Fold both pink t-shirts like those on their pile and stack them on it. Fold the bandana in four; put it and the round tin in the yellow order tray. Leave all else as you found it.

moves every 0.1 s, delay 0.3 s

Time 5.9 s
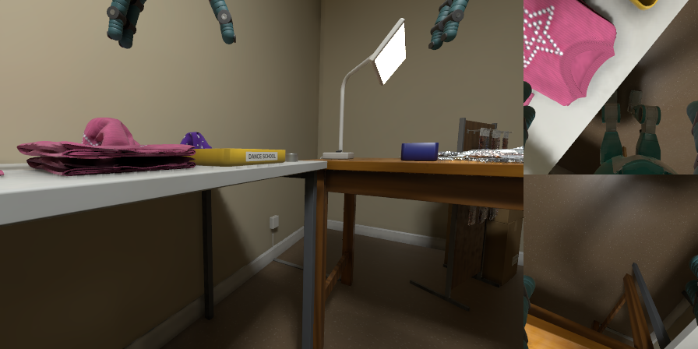C506 R584453334500600501400500501126t500425646i512574647m488574647e618430276 L470456329500600499600500499126t500575645i512426647m488426647e410431301 E501505

hold
R500498500 L500498500
R500494499e500495499 L500494499e501496499
R500489499e499489498 L500489499e501490498
R500485499e499484498 L500485499e500485497
R500481500e499481498 L500482500e501481497
R500477500501500500500e498478498 L500477500501500500500e502477496
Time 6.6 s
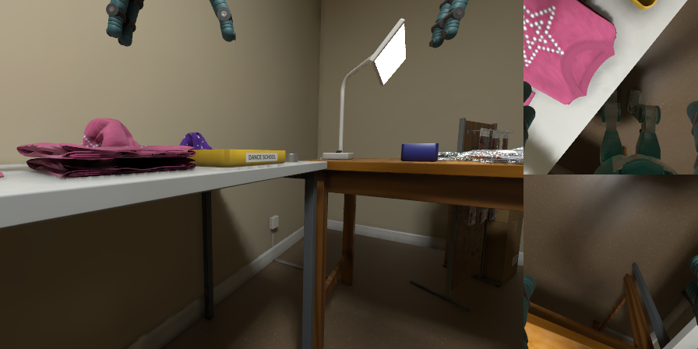C506 R584453333500600501400500501126t500425646i512574647m488574647e617430276 L470455329500600499600500499126t500575645i512426647m488426647e411432301 E501505

R500473500e496477499 L500473500e503476496
R500474500e496478500 L500474499e503477496
R500478500e497479499 L500478500e502479497
R500480500e498479498 L500481500e502480497
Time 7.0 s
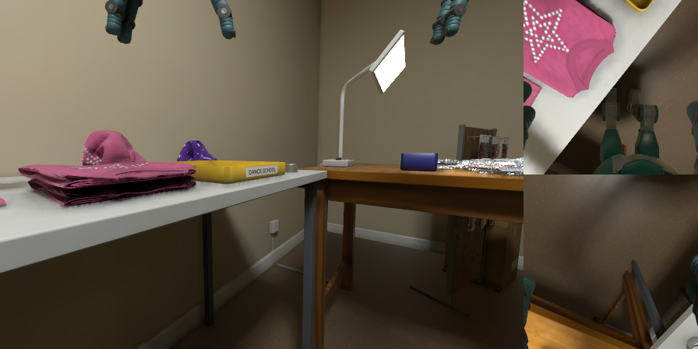C506 R585451333500600502400500501126t500425646i512574647m488574647e617430275 L470454329500600500600500499126t500575645i512426647m488426647e411432299 E501505

R500480500e498480499 L500479500e502479497
R500478500e498479499 L500478500e502478496
R500479500e498479498 L500480500e501479497
R500479500e498478498 L500479500e501479497
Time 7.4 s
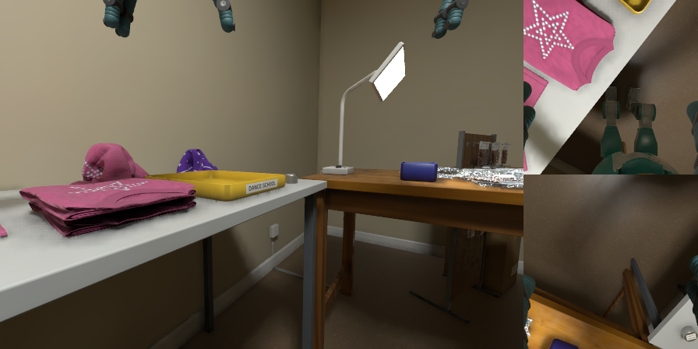C506 R584450332500600502400500501126t500425646i512574647m488574647e615429274 L470453328500600500600500499126t500575645i512426647m488426647e412431297 E501505

R500477499e498477498 L500476500e502477496
R500477499e498478498 L500477499e502477496
R500477500501500500500e498478498 L500477499e502477496
R500477500e498478498 L500477500501500500500e502477495
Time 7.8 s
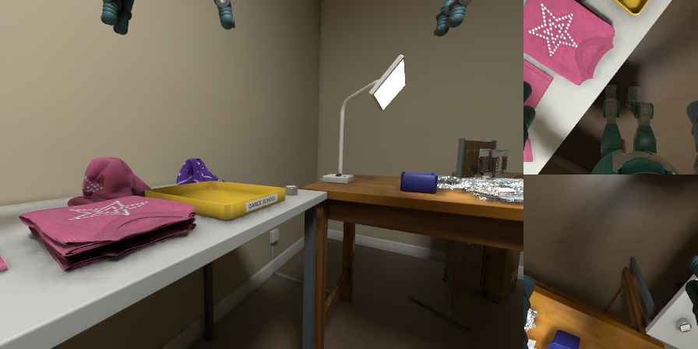C506 R584450331500600502400500501126t500425646i512574647m488574647e614429272 L470452327500600500600500499126t500575645i512426647m488426647e413430294 E501505

R500477499e497477497 L500477500e502477495
R500477499e497477497 L500477499e502478495
R499478499e497479498 L500479499e502478495
R500479499e497479497 L500479499e503478494
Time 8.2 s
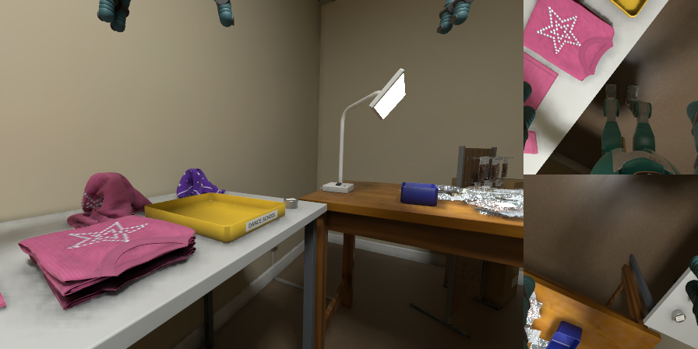C506 R585450330500600503400500501126t500425646i512574647m488574647e613429270 L469452325500600501600500499126t500575645i512426647m488426647e414430291 E501505

R500480500e497480497 L500479499e503479493
R500479500e495479497 L500479499e504478492
R500479500e495479496 L500480500e505477491
R500483500e494481497 L500483501e506479490
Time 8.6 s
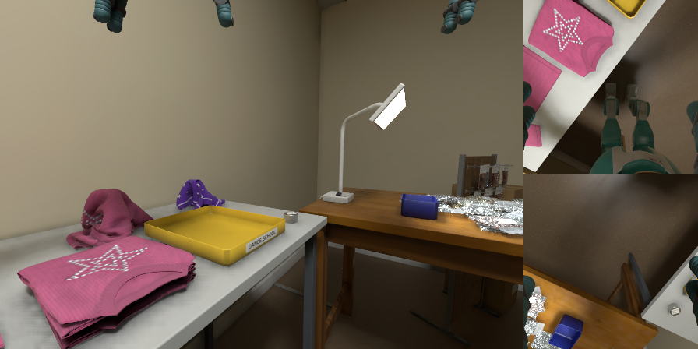C506 R584451328500600503400500501126t500425646i512574647m488574647e612431268 L469454323500600501600500499126t500575645i512426647m488426647e415432287 E501505

R500486501e492481495 L500486502e507480488
R500493503e491485496 L500492502499500500500e507485489
R500499503499500500500e493492499 L500498502
R500504504 L500504503499500500500
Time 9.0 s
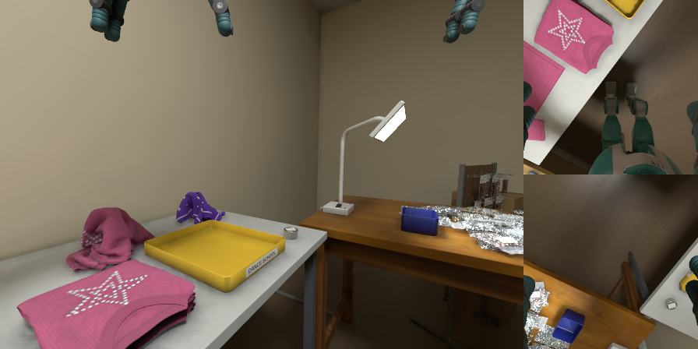C506 R584455326500600503400500501126t500425646i512574647m488574647e609434265 L470458322500600501600500499126t500575645i512426647m488426647e417435282 E501505

R500504503499500500500 L500504503
hold
L500495498
L500497498500500500500
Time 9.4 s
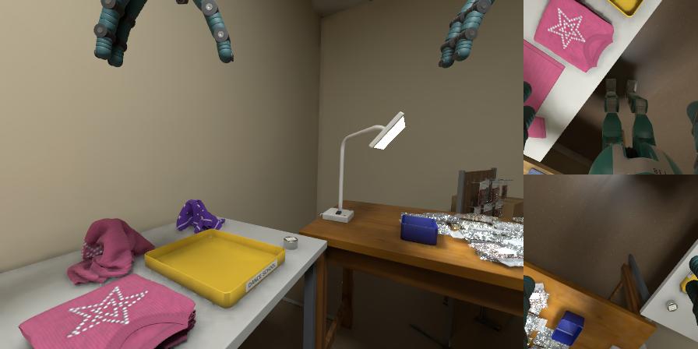C506 R584462328500600500400500501126t500425646i512574647m488574647e606437265 L469465323500600499600500499126t500575645i512426647m488426647e419437279 E501505

E502501
E518508
L500499500 E546521
E580536
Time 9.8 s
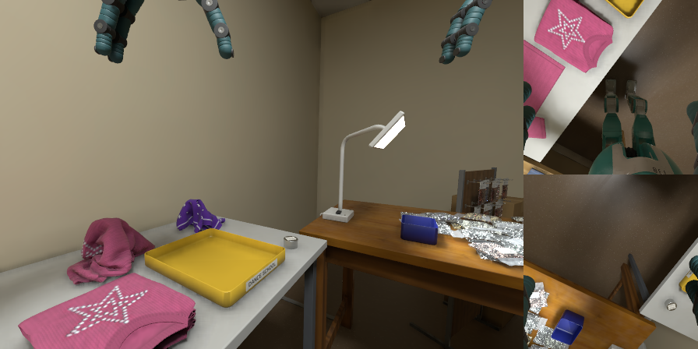C506 R584461327500600501400500501126t500425646i512574647m488574647e606436265 L470463323500600499600500499126t500575645i512426647m488426647e420437280 E501505

E608549
E623555
E620554
E601545
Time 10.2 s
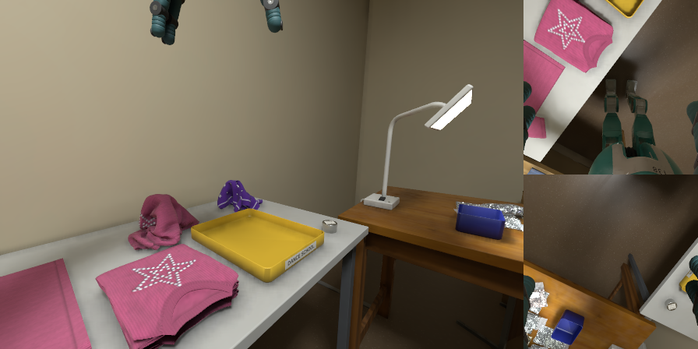C512 R604458307500600501402500522126t500425646i512574647m488574647e611434241 L491461328500600499597500478126t500575645i512426647m488426647e433435295 E513511

E567530
hold
hold
hold
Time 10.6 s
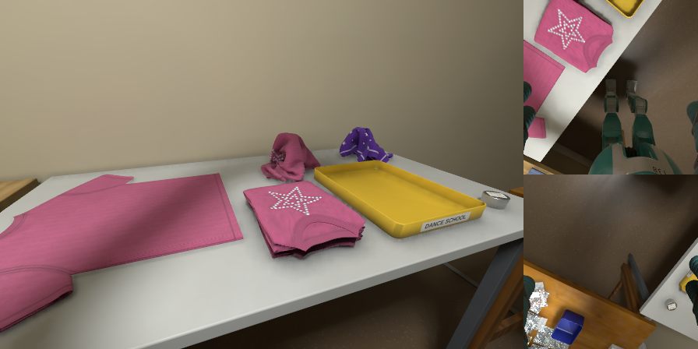C524 R629453250500600501424500565126t500425646i512574647m488574647e605429188 L539456321499600499576500434126t500575645i512426647m488426647e473430320 E541524

hold
hold
hold
hold
B500500503
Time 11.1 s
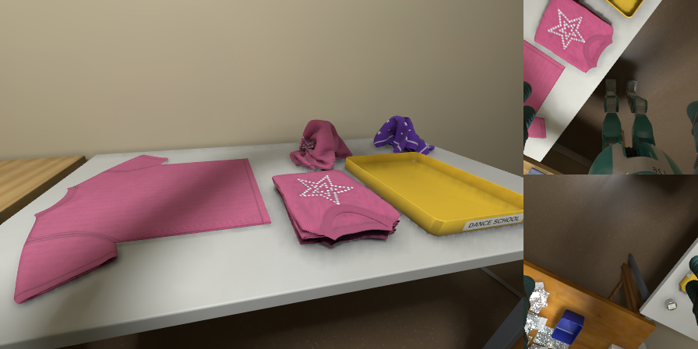C526 R631453240501600501430500571126t500425646i512574647m488574647e602428180 L546455318499600499570500429126t500575645i512426647m488426647e480429322 E546526

B500500511
B500500521
B500500530
B500500539
B500500548
B500500556
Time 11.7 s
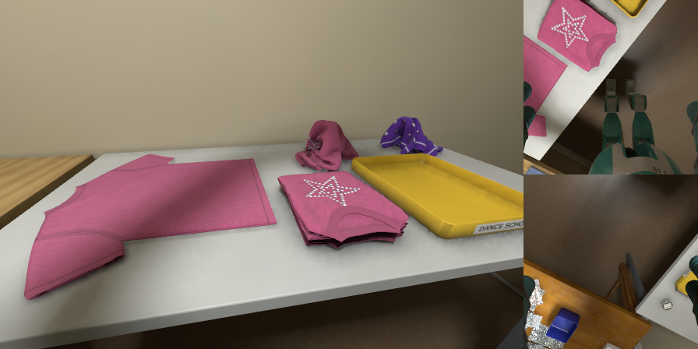C526 R631453240501600501430500571126t500425646i512574647m488574647e602428180 L546455318499600500570500429126t500575645i512426647m488426647e480429322 E546526

B500500563
B500500568
B500500573
B500500576
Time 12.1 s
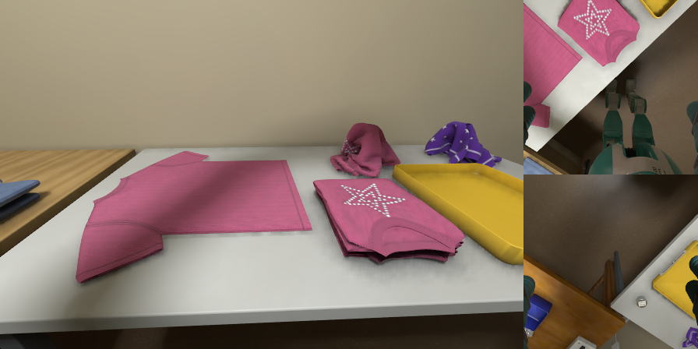C526 R631453240500600501430500571126t500425646i512574647m488574647e602428180 L546455318499600500570500429126t500575645i512426647m488426647e480429322 E546526

B500500578
B500500580
B500500579
B500500580
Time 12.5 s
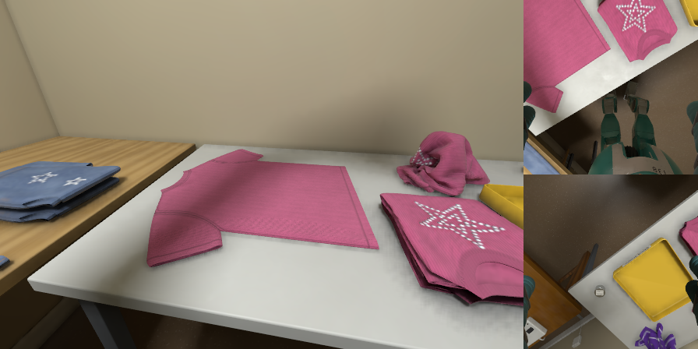C526 R631452240500600501430500571126t500425646i512574647m488574647e602428180 L546455318500600499570500429126t500575645i512426647m488426647e480429322 E546526

B500500577
B500500573
B500500567
B500500562
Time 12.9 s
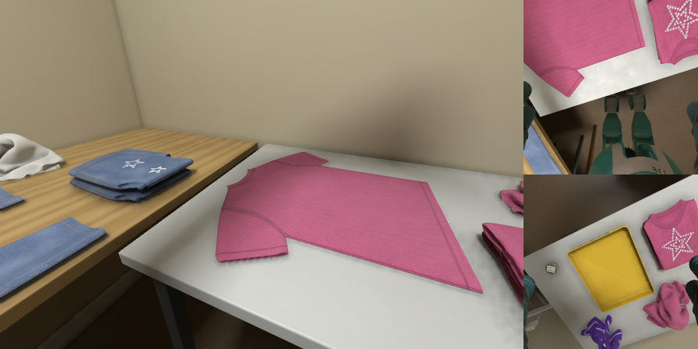C526 R631452240500600501430500571126t500425646i512574647m488574647e602428180 L546455318500600499570500429126t500575645i512426647m488426647e480429322 E546526

B500500555
B500500548
B500500540
B500500530
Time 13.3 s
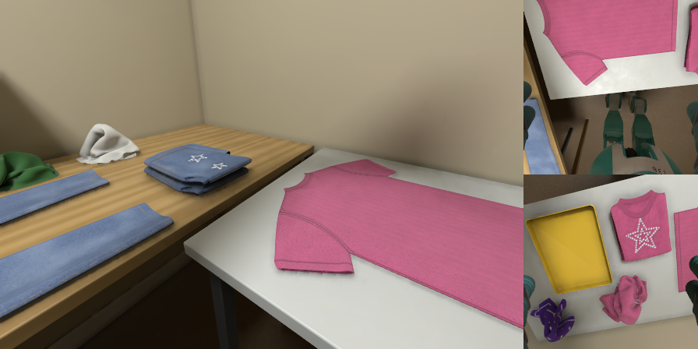C526 R631452240500600501430500571126t500425646i512574647m488574647e602428180 L546455318500600499570500429126t500575645i512426647m488426647e480429322 E546526

B500500521
B500500511
B504500503
B515502500
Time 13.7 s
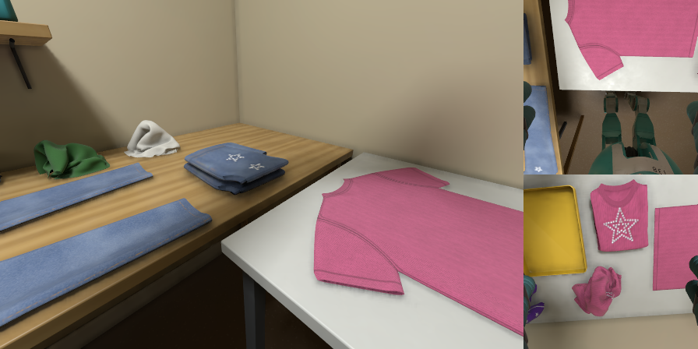C526 R631452240501600501430500571126t500425646i512574647m488574647e602428180 L546455318500600499570500429126t500575645i512426647m488426647e480429322 E546526

B530504500
B543505501
B552506501
B556507501
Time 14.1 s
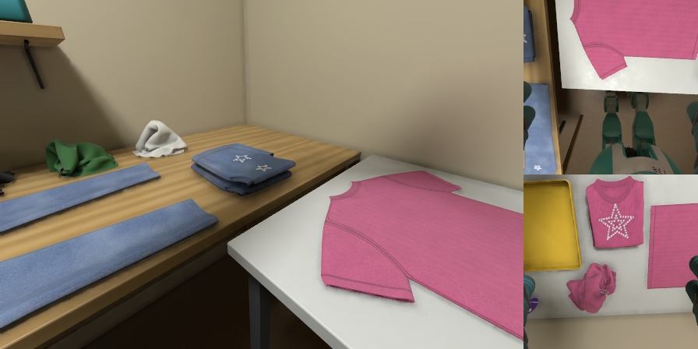C526 R631452240501600501430500571126t500425646i512574647m488574647e602428181 L546455318500600500570500429126t500575645i512426647m488426647e481429323 E546526

B553506501
B544505501
B530503501
B514502500
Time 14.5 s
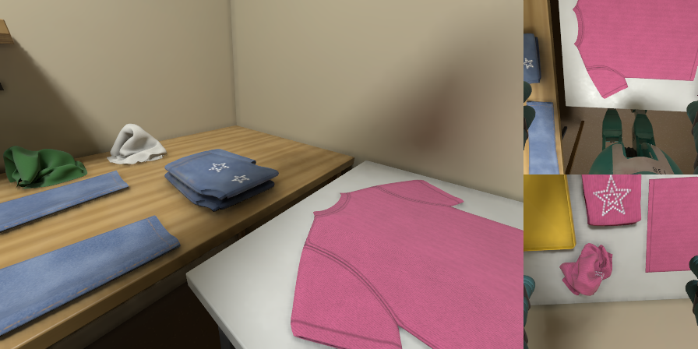C526 R631453240501600501430500571126t500425646i512574647m488574647e601428180 L546455318499600499570500429126t500575645i512426647m488426647e480429322 E546526

hold
hold
hold
hold
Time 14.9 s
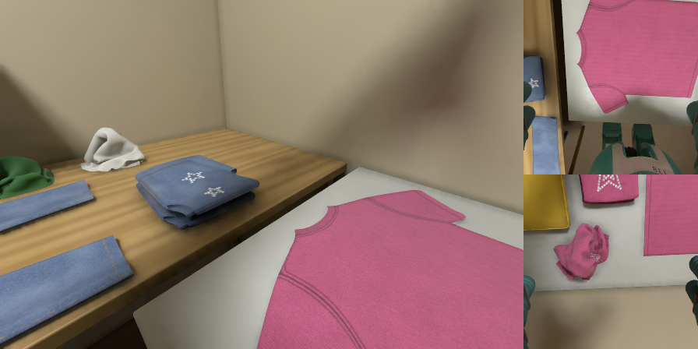C526 R631453241500600500430500571126t500425646i512574647m488574647e601428180 L546456318499600499570500429126t500575645i512426647m488426647e479429321 E546526

hold
hold
hold
hold
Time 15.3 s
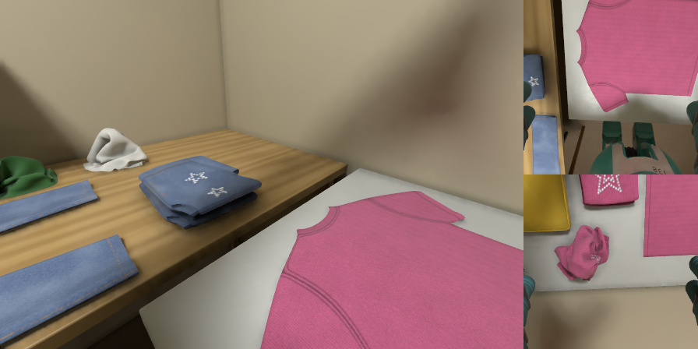C526 R631452240501600501430500571126t500425646i512574647m488574647e602428180 L546455318499600500570500429126t500575645i512426647m488426647e480429322 E546526

hold
hold
E488506
E463519
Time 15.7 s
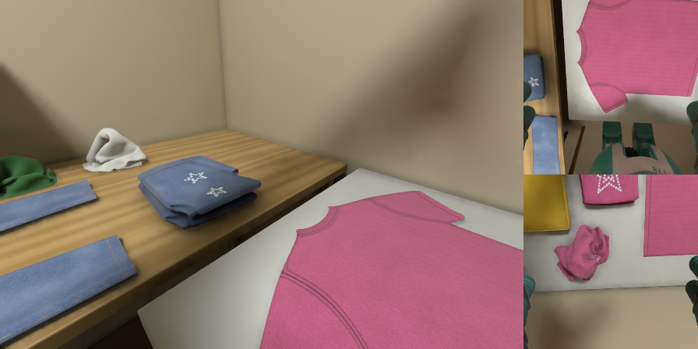C526 R631452240501600501430500571126t500425646i512574647m488574647e602428180 L546455318500600500570500429126t500575645i512426647m488426647e480429322 E546526

E428536
E397551
E379561
E376562
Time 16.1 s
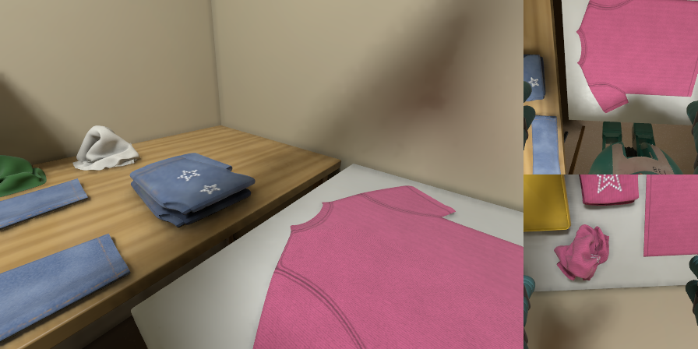C528 R630452247501600501426500568126t500425646i512574647m488574647e604428186 L542455320499600499574500432126t500575645i512426647m488426647e475428321 E543527

E391554
E421539
hold
hold
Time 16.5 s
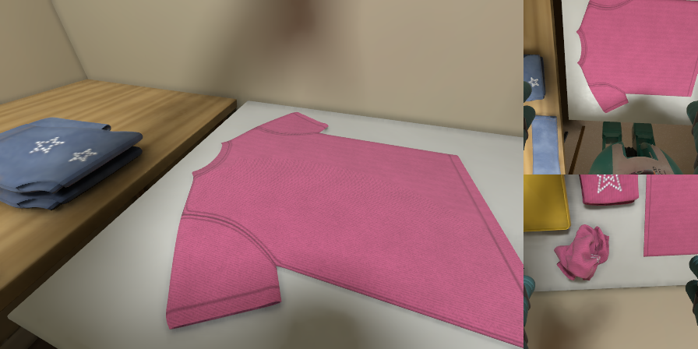C541 R607447307500600501403500526126t500425646i512574647m488574647e612423240 L495450332500600499597500474126t500575645i512426647m488426647e435424302 E516541

hold
hold
hold
hold
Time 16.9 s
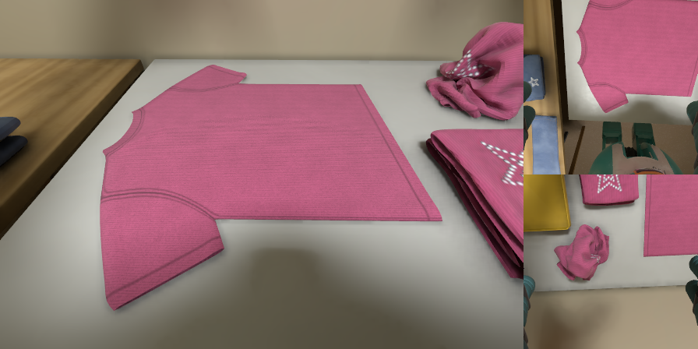C549 R583445335500600501400500499126t500425646i512574647m488574647e605420272 L468447328500600499600500501126t500575645i512426647m488426647e419421283 E500548

hold
R498501498500502500500t500507500i500493500m500493500 L500502500500498500500t500492500i500508500m500508500
R496502496500504500500t500512500i500488500m500488500e503497496 L500504499500496500500t500488500i500512500m500512500e497497498
R494504495500505500500t500511500i500489500m500489500e504496494 L499506499500495500500t500489500i500511500m500511500e495496496
R493505493500506500500t500509499i500490499m500490499e504496494 L499507498500494500500t500491500i500511500m500511500e494497496
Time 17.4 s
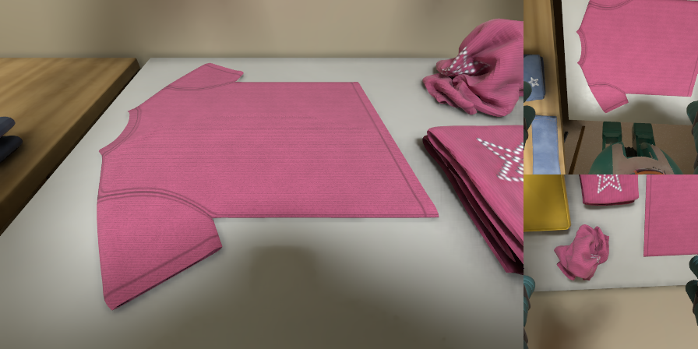C549 R582445335500600501400500499126t500425646i512573647m488573647e605420273 L467447328500600499600500502126t500575645i512426647m488426647e419421283 E500549

R492506492500507500500t500507500i500489500m500489500e504495493 L499509498500493500500t500493500i500511500m500511500e493498496
R491508492500509500500t500506500i500489500m500489500e505495493 L499512498500491500500t500494500i500511500m500511500e493499497
R489509491500510500500t500506500i500488500m500488500e505497493 L499513497501490500500t500494500i500511500m500511500e491497495
R489511489500511500500t500507500i500489500m500489500 L499514495500489500500t500494500i500511500m500511500e491496494
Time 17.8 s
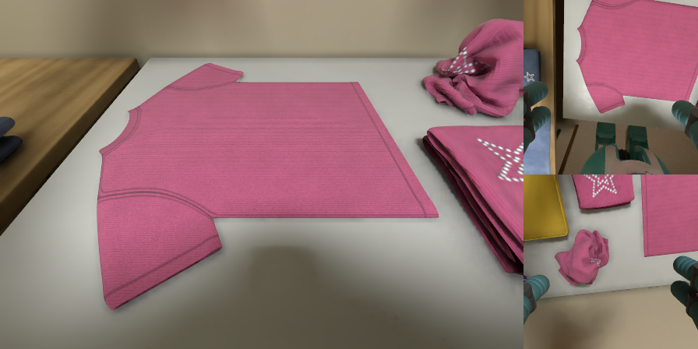C549 R579447332500600501400500507103t500439646i512559647m488559647e607419270 L467450327500600499599500510103t500561646i512441647m488441647e417420282 E500549

R488513488500512501500t500507500i500489500m500489500 L499516494500488500500t500493500i500511500m500511500e490496493
R487516487499513501500t500508500i500488500m500488500 L499519493500487500500t500492500i500511500m500511500e490499495
R487518487499514500500t500508500i500488500m500488500 L499520492500486500500t500491500i500512500m500512500e488502495
R486519486499515500500t500509500i500495500m500495500 L499522491500485500500t500491500i500510500m500510500
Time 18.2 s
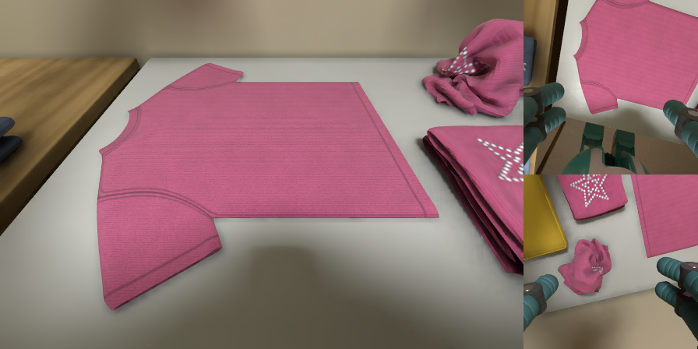C549 R575451328500600502403500523081t500447646i512545647m488545647e609418267 L467456326500600499597500526082t500554646i512455647m488455647e413419280 E500549

R486521486500515500500t500509500i500495500m500495500 L498523490500485500500t500491500i500505500m500505500
R487521486500515500500t500509500i500496500m500496500 L499524489500485499500t500491500i500503500m500503500
R487522486500515501500t500503500i500499500m500499500 L499524487500485499500t500497500
R487523486500515501500t500508499i500492499m500492499 L499524487500485500500t500493498i500508498m500508498
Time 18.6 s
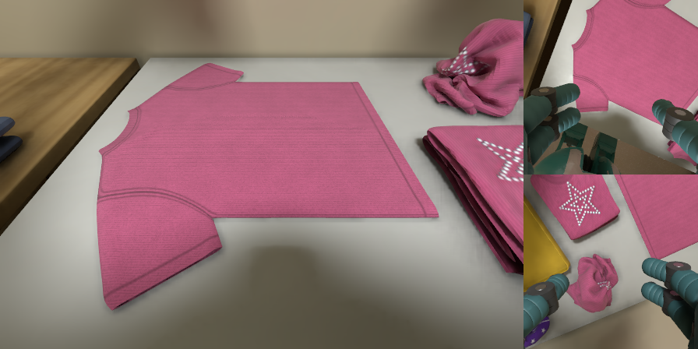C549 R569459322500600501410500543061t500457646i512534647m488534647e612419265 L466466322499600500589501546059t500543646i512467647m488467647e409419278 E500549

R489525486499515500500t500503500i500499500m500499500 L499525487500485500500t500496500i500501500m500501500
R489526486499515500500t500505500 L500526486500485500500t500495500
R488525486500514500500t500503500i500502500m500502500 L500526485500485500500t500492498i500504499m500504499
R489526486500515500500 L499526485500485500500t500498500i500499500m500499500
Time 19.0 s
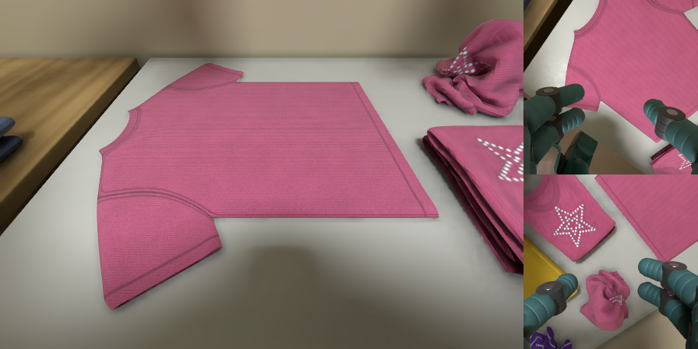C549 R563469316500600501422499562048t500465646i512529647m488529647e615421264 L466476316500600500576500565047t500536645i512472646m488472646e404422277 E500549

R490527486500515500500 L499527484500485500500
R490528487500515500500 L500527484500485500500
R490529487499515501500 L500528483500485499500
R490529486499515501500 L500528483500485499500i500499500m500499500
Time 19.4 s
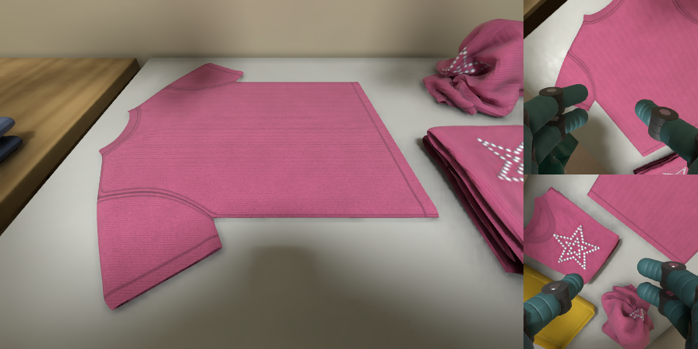C549 R558481310501600501438500578045t500468646i512530647m488530647e616424264 L466488309500600500559500581041t500530645i512472646m488472646e400425276 E500549

R490529486500514500500 L500528483500485500500
R491529487500514500500 L500528483500486500500
R492530487500514500500 L500528482500487500500
R492531486500513500500 L500529481500489500500
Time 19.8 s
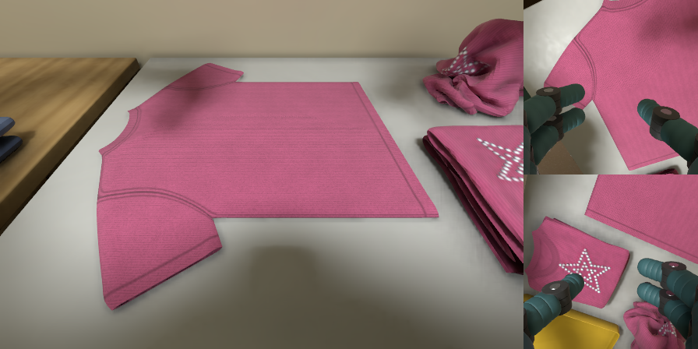C549 R554493304500600500457500590045t500468646i512531647m488531647e617427265 L466500302500600500539500592044t500532646i512470647m488470647e398428275 E500549

R492533486500511500500e496508508 L500531479500491500500
R493534487500508500500 L500532478500492500500
R493535487500507500500 L501531476500493499500
R493536488500507500500 L501531475500493499500
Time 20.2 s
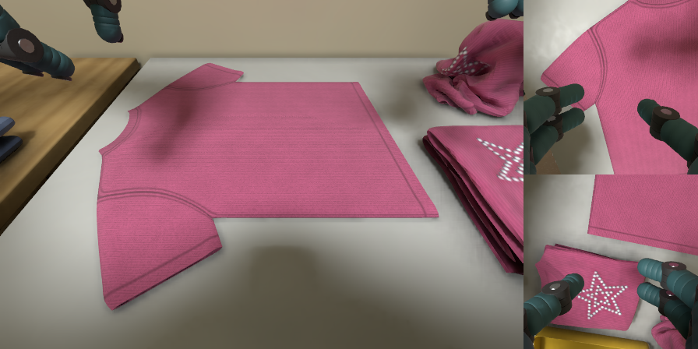C549 R550507298500600500476500597045t500468646i512531647m488531647e616431268 L466513293500600500522500598045t500532646i512470647m488470647e397433277 E500549

R495535489500507500500 L501530476500494500500
R495533489500506500500 L501528477500494500500
R496530490500505501500 L501524479500495500500
R497528492501505501500e495514508 L501522481500496500500e506515506
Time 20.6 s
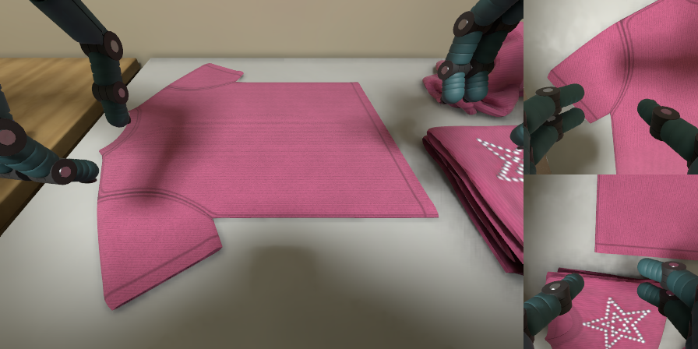C549 R547523293500600500487500599045t500468646i512531647m488531647e614437273 L466526283500600500511500599045t500532646i512470647m488470647e397440279 E500549

R497524493500505500500 L501519484500496500500e506513505
R497520494500504500500 L501517485500496500500e504514504
R498516495 L501514488500497500500e503513503
R499513496500502500500 L501511491500498500500e502511503
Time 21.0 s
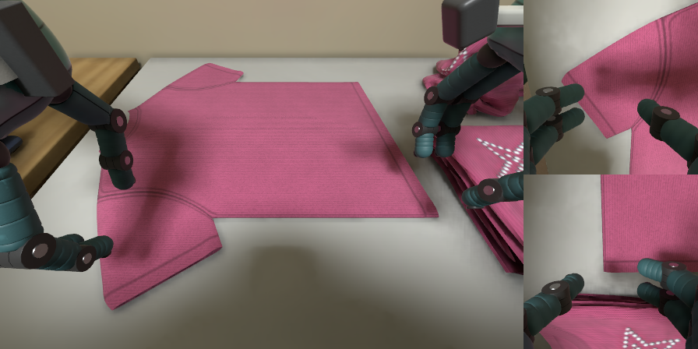C549 R545535289500600500495500600045t500468645i512531647m488531647e612444276 L467537274500600500504500600045t500532646i512470647m488470647e399447282 E500549

R499507498 L500505495e501505501
R500502500 Le500501500
L500500500
hold
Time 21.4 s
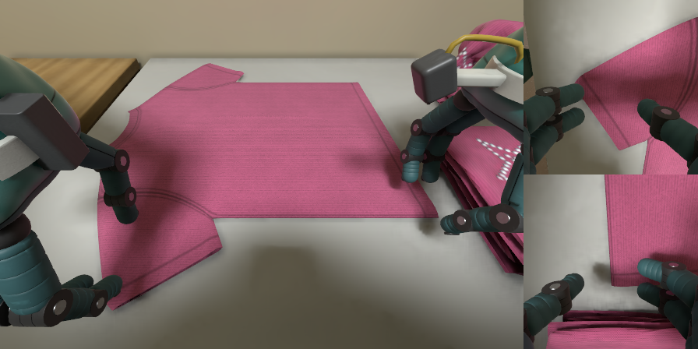C549 R545542287500600500499500600045t500468646i512531647m488531647e610448279 L467542269500600500499500600045t500532646i512470647m488470647e401453283 E500549

R500501500 L500501500
R500504502 L501504499
R501507505 L503508498
R502510507 L504510497
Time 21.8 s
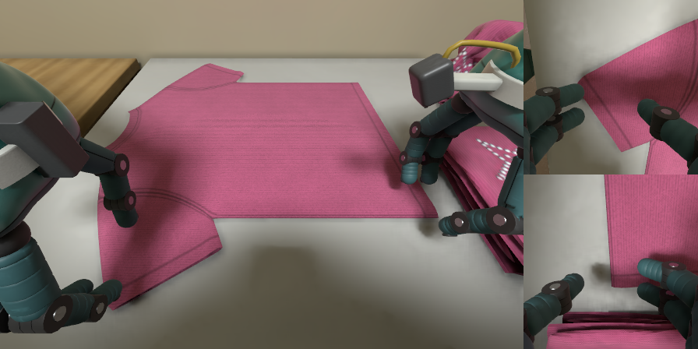C549 R545543287500600500499500600045t500468646i512531647m488531647e610449279 L467542269500600500499500600045t500532646i512470647m488470647e401454283 E500549

R502511508 L505511496
R501510508 L504511496
R501509506 L503509497
L502505499
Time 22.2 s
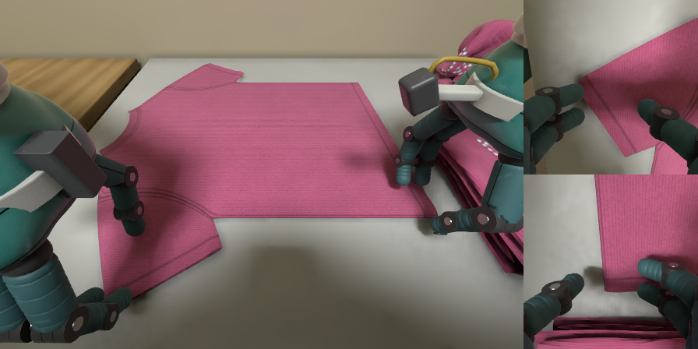C549 R545546289500600500499500600045t500468646i512531647m488531647e609451279 L469546268500600500499500600045t500532646i512470647m488470647e403457284 E500549

R500502501 L501502500
hold
R500500500
hold
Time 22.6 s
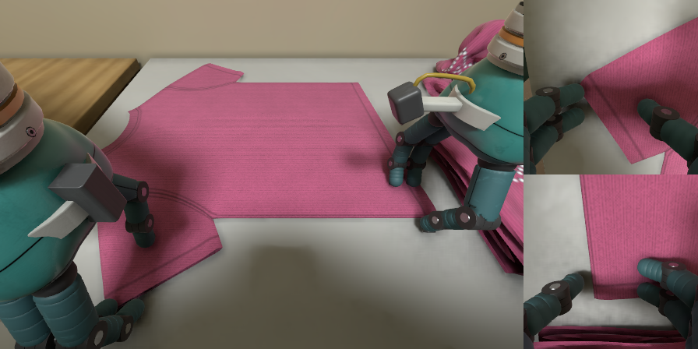C549 R546549291500600500499500600045t500468646i512530647m488530647e609453280 L470549267500600500499500600045t500532646i512470647m488470647e405460285 E500549

R500501500 L500501500
R500502500 L500502500
R500503500 L500503500
L500503500
L500502500
L500502500
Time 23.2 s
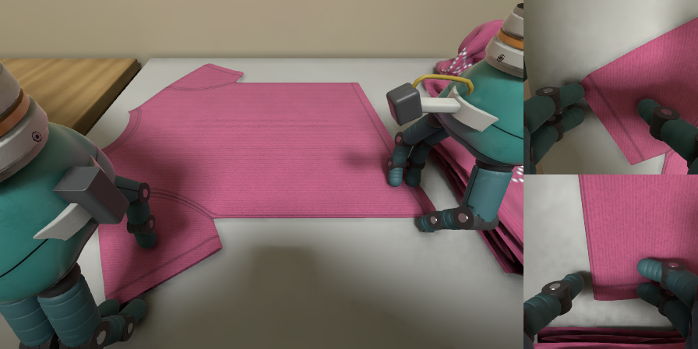C549 R546549292500600500499500600045t500468646i512530646m488530646e609453280 L470550267500600500499500600045t500532646i512470647m488470647e405461285 E500549

L500503500
R500503500i500501501m500501501
L500502500i500499501
Rm500502501
R500502499i500502501
Li500498501
Ri500502501
Rm500502501
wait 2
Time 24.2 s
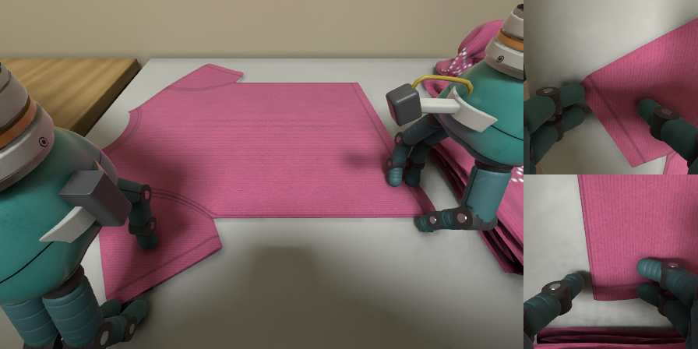C549 R546549292500600501499499600045t500468646i512530647m488530646e609453280 L470550267500600500499500600045t500532646i512470646m488470646e405462285 E500549

Rm500502501
hold
Ri500502501 Lt500499500
hold
Rt500504500i500496500m500496500 Lt500495500i500503501m500504501
R500502501t500505500i500495500m500495500 L500502501i500505500m500505500
Rt500505500i500494500m500495500 Lt500495500
R500502501t500505500i500494500m500495500 L500502502t500495500i500505500m500506500
R500502501t500505500i500495500m500495500 L499502502t500495500i500505500m500505500
R500502501t500505500i500495500m500495500 L499502502t500495500i500505500m500505500
R500502501t500505500i500495500m500495500 L500502502t500495500i500505500m500505500
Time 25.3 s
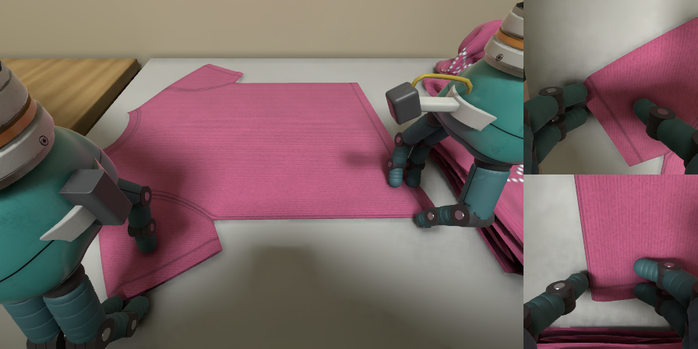C549 R545549292500600501499499600037t500473645i512527647m488527647e609453280 L470550267500600500500500600038t500528646i512473647m488473647e405462285 E500549

R500502501t500505500i500495500m500495500 L500503502499500500500t500495500i500505500m500505500
R500502501t500505500i500495500m500495500 Lt500495500i500505500m500505500
R501503501t500505500i500495500m500496500 L499502501t500495500i500505500m500505500
Rt500505500i500495500m500496500 L499502501t500496500i500505500m500505500
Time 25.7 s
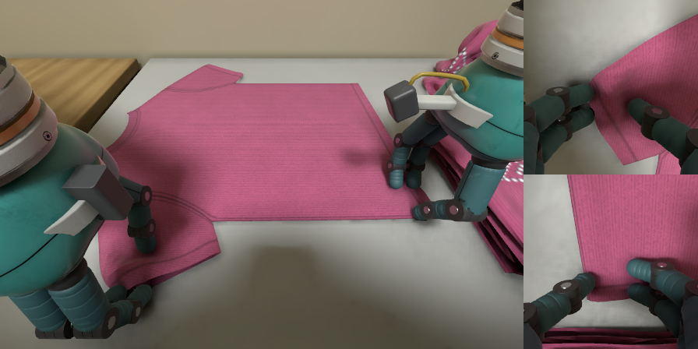C549 R545549293500600501499499600026t500478645i512521647m488521646e608453280 L470550268500600501499499600027t500523645i512478646m488479647e405461285 E500549

R500503500t500505500i500496500m500496500 Lt500496500i500505500m500505500
R500503501t500505500i500496501 L500502501t500496500i500505500m500505500
Rt500505500i500496501m500497501 L500503502t500496500i500505500m500505500
R501502501t500505500i500496501m500497501 Lt500496501i500505500m500505500
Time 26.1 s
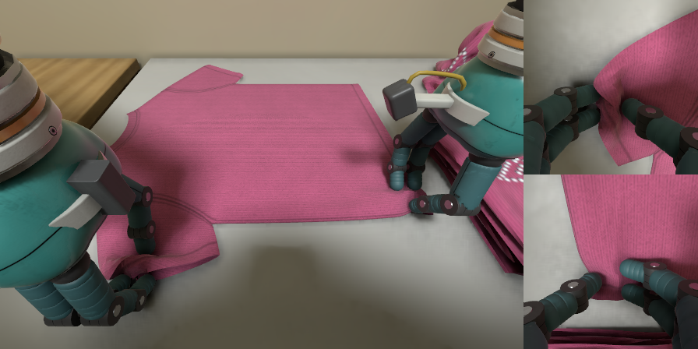C549 R546549294500600500499500600014t500484646i512515646m488516646e608453280 L470550269500600500500500600016t500517645i512484646m488484647e404461285 E500549

R501503501t500505500i500496500m500497501 L499502501t500497501i500505500m500505500
R500503501t500505500i500495500m500496500 L499502501t500497501i500505500m500505500
Rt500505500i500495500m500496500 Lt500496500i500505500m500505500
Rt500506499m500496500 Lt500496500i500505500m500506500
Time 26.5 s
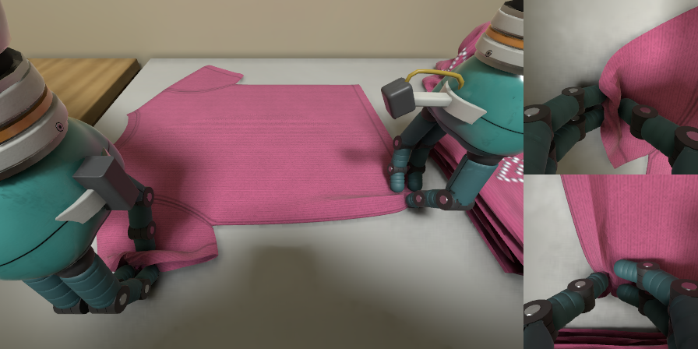C549 R545549294500600500499500600004t500490646i512510647m488512646e608453280 L470550269500600500500500600006t500513645i512490647m488490647e404461285 E500549

Rt500502499i500495500m500496500 Lt500501500i500506500m500506500
Rt500501499i500499500m500495500 Lt500501500i500507499
R501503499m500495500 Lt500488495i500510495m500510495
Rm500495500 Lt500477488i500517490m500517490
